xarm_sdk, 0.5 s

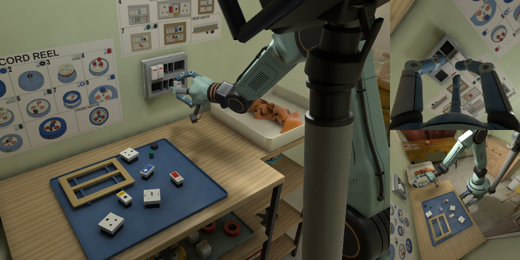R 613 1 222, 95 23 -21, 14 29 95, 31, tips 0 -30 147, 8 4 139, -25 19 147. Base. Camera -199 530 663, 68 -51 -53, -59 -81 1
arm.set_servo_cartesian([612.8, 0.5, 222.1, 102.3, 14.1, 106.6])
arm.set_gripper_position(186)
arm.move_thumb(0.0, -29.8, 146.5)
arm.move_index(8.3, 4.4, 139.3)
arm.move_middle(-25.2, 18.9, 146.7)
base.move(0.0, 0.0, 0.0)

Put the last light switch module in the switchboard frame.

arm.set_servo_cartesian([674.3, -22.3, 240.4, 90.3, 30.2, 107.2])
arm.set_gripper_position(98)
arm.move_thumb(0.0, -14.4, 140.8)
arm.move_index(8.4, 4.4, 139.4)
arm.move_middle(-12.0, -2.9, 138.7)
base.move(-0.1, 0.0, 0.0)
